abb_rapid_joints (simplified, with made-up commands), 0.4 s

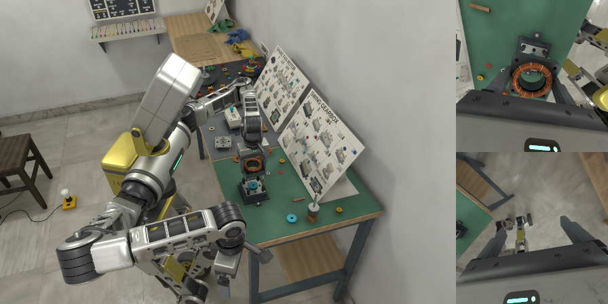R joints -19 128 34 105 -54 89 -147, 380 -308 292, 0 0 -100, 0 -100 0, 110. L joints 92 58 -83 132 -83 96 14, 323 197 150, 0 0 -100, -86 -51 0, 78. Torso joints 388. Base. Camera 513 -693 1055, -23 71 -67, 96 26 -5
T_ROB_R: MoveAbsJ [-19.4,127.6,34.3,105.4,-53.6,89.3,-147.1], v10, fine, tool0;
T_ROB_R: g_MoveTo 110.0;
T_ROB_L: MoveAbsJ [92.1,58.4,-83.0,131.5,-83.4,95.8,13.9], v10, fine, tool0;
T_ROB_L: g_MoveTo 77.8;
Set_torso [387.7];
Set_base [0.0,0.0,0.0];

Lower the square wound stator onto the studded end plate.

T_ROB_R: MoveAbsJ [-19.3,127.5,34.2,105.5,-53.7,89.3,-147.1], v10, fine, tool0;
T_ROB_L: MoveAbsJ [90.0,58.6,-84.2,131.9,-86.3,94.3,13.8], v50, fine, tool0;
T_ROB_L: g_MoveTo 67.7;
